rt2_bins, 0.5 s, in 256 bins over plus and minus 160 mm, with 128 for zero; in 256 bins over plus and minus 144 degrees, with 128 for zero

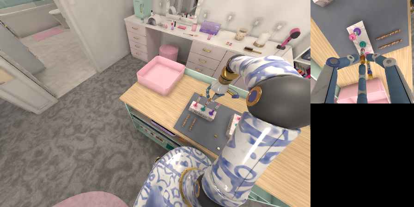R 523 111 191, 1 -1 -100, -59 81 -1, 22, tips 0 -19 147, 17 9 147, -17 10 147. Base. Camera -1 190 716, 47 31 -83, 55 -83 0

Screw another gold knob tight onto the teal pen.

0 128 128 128 128 128 156 215 128 128 128 128 128 128 128 128 128 128 128 128
